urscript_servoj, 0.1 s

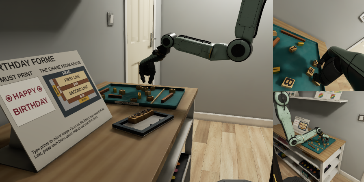R joints -1 1 101 -10 -64 16, 602 -1 65, 4 0 -100, 97 -23 4, 12, tips 19 34 149, 21 78 150, 8 53 89, -13 48 80. Torso joints 725. Base. Camera -53 1205 349, 50 -83 -24, -86 -51 0
servoj([-0.0204, 0.0228, 1.7625, -0.1663, -1.1197, 0.2769])
rq_move(228)
set_thumb([0.019, 0.034, 0.149])
set_index([0.021, 0.078, 0.150])
set_middle([0.008, 0.053, 0.089])
set_ring([-0.013, 0.048, 0.080])
set_torso([0.725])
set_base([0.000, 0.000, 0.0000])

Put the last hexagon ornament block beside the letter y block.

servoj([-0.0232, 0.0228, 1.7598, -0.1836, -1.1123, 0.2884])
set_thumb([0.019, 0.033, 0.148])
set_index([0.020, 0.078, 0.150])
